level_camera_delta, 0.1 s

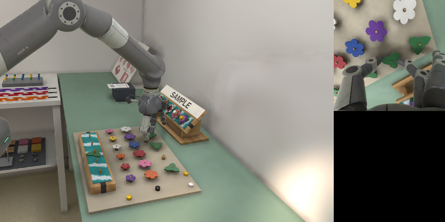R -35 547 1086, 1 100 3, 27 -3 96, 41, tips 0 -34 176, 30 115 165, 0 30 178, -30 115 165. Base. Camera 585, 3 38 93, 100 -7 0

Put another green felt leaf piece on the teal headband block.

R493478495500500500485t500508498i500492505m500488497r500492505 B500500500
